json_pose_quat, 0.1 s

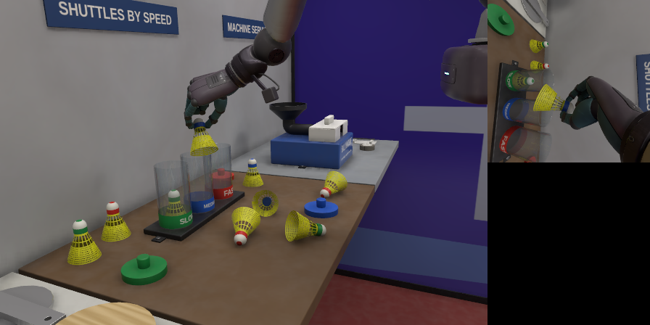R 643 6 1036, 49 -42 -77, 71 70 7, 12, tips 15 28 124, 15 66 125, 7 43 69, -10 41 61, -21 40 55. Base. Camera 229 798 1172, 35 -90 -25, -93 -36 -4
{"arm": {"position": [0.643, 0.006, 1.036], "rotation": [0.326, 0.372, 0.863, -0.101], "gripper": 0.012, "thumb": [0.015, 0.028, 0.124], "index": [0.015, 0.066, 0.125], "middle": [0.007, 0.043, 0.069], "ring": [-0.010, 0.041, 0.061], "little": [-0.021, 0.040, 0.055]}, "base": [0.000, 0.000, 0.000]}

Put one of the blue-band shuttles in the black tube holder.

{"arm": {"position": [0.681, -0.029, 1.043], "rotation": [0.400, 0.320, 0.847, -0.142], "gripper": 0.000, "thumb": [0.016, 0.032, 0.123], "index": [0.016, 0.063, 0.124]}, "base": [0.000, 0.000, 0.001]}
